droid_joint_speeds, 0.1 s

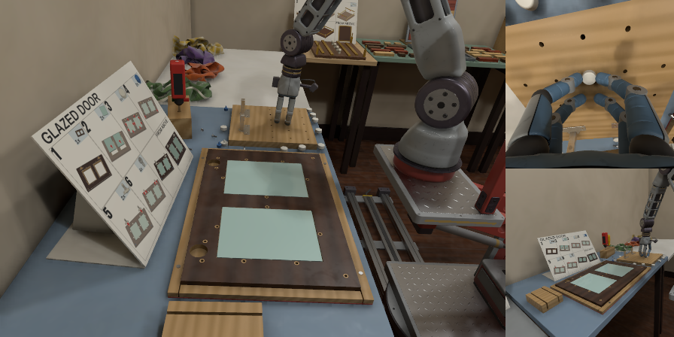R joints 36 25 125 3 26 -121, 670 -259 856, 7 -2 -100, 13 99 -1, 18, tips 19 -17 147, 18 16 146, -18 14 146, -18 -14 146. Torso joints 367. Base. Camera 800 875 1356, -3 -85 -53, -100 0 5

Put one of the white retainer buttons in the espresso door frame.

[0.00, 0.00, 0.00, 0.00, 0.00, 0.00, 0.99, 0.000, 0.000, 0.000, 0.000, -0.010, -0.002, 0.000, -0.011, -0.005, 0.000, 0.015, -0.005, 0.000, 0.000, 0.000, 0.00]
